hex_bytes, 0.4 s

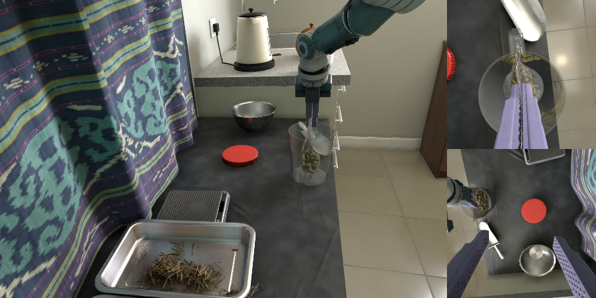R 37 24 823, 0 100 -5, -89 2 45, 80. L 204 348 761, 9 94 32, 96 0 -27, 2. Camera 516, -4 47 88, 100 9 0

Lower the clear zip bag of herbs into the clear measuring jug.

8008008008008008000007827FD94F800800800F2A
